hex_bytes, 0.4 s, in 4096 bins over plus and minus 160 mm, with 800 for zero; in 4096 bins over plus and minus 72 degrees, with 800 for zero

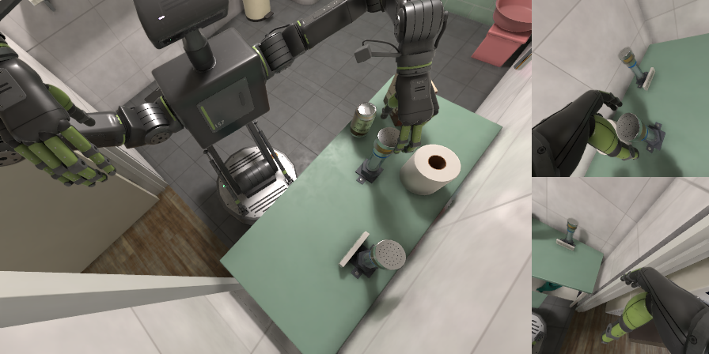R -318 293 202, 0 100 0, 53 0 -85, 96, tips 15 -12 123, 21 106 124, 4 106 125, -13 107 122, -28 104 102. L 238 516 327, -1 100 -1, -16 1 99, 85, tips 17 4 125, 23 -96 126, 6 -97 125, -10 -41 61, -22 -40 55. Camera 743, -12 91 40, 99 14 0

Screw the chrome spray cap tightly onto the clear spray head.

8018018008008008000008008008008008008008008008008008008008008008008199996097FF7F56B61F17F97F280180180E8018008008008028048207FD7FE80F
